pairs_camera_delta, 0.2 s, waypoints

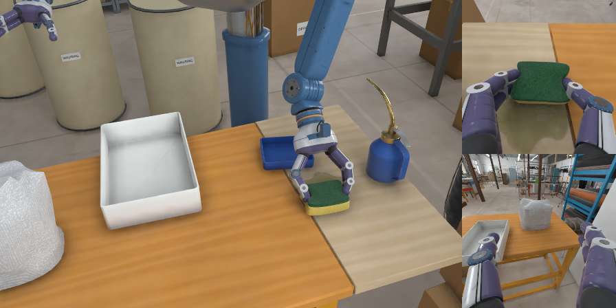R -510 -289 1057, 6 75 -65, -100 1 -7, 126, tips 0 -75 146, 12 74 147, -12 74 147. L 203 80 921, 17 96 -22, -98 15 -11, 67, tips 0 45 146, 12 -38 147, -12 -41 146. Camera 1537, -5 -78 -63

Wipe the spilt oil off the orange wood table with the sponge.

R: position x=+1 y=+0 z=+0 rotation rx=+0.1 ry=+0.0 rz=+0.0 index index_x=+0 index_y=+0 index_z=+0 middle middle_x=+0 middle_y=+0 middle_z=+0 | L: position x=+31 y=-6 z=+9 rotation rx=-0.4 ry=-5.9 rz=-4.5 grip=-19 thumb thumb_x=+0 thumb_y=-11 thumb_z=-1 index index_x=+0 index_y=+7 index_z=-1 middle middle_x=+0 middle_y=+8 middle_z=-1
